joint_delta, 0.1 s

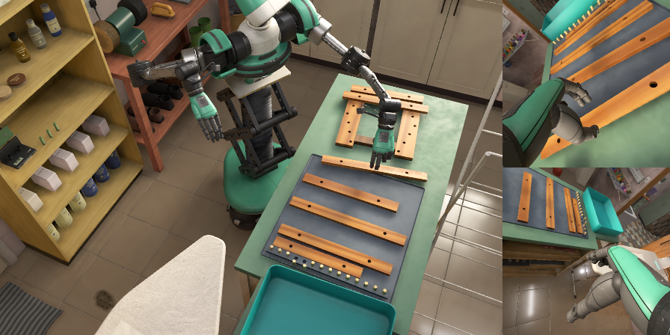R joints 106 110 -67 130 -85 82 -158, 346 -398 271, 0 0 -100, 100 0 0, 96, tips 15 -12 123, 21 106 124, 4 106 125, -12 107 122, -28 104 102. L joints 72 21 -49 55 69 -66 -26, 676 116 63, 0 -1 -100, -69 72 -1, 45, tips 15 -17 124, 24 -77 126, 6 -77 125, -10 -40 66, -21 -39 59. Torso joints 264. Base. Camera 1449 -827 1449, -56 29 -77, 52 85 -6

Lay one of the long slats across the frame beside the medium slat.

R500500500500500500501500t500500500i500500500m500500500r500500500l500500500 L488507507512505514496500t500500500i500500500m500500500r500500500l500500499
